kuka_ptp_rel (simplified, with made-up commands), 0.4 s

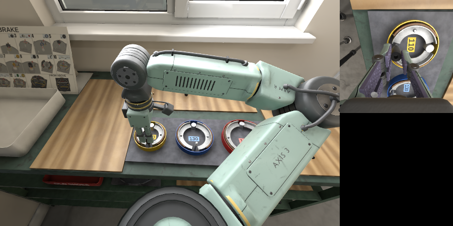R joints 55 104 -66 138 117 -95 -2, 500 89 87, 0 0 -100, 100 -1 0, 18. Torso joints 565. Base. Camera 235 3 493, 67 3 -74, 4 -100 0

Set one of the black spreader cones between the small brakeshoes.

PTP_REL {A1 -0.02, A2 -0.61, A3 -1.30, A4 0.72, A5 -1.32, A6 0.62, A7 0.25}
GRIP(0.0)
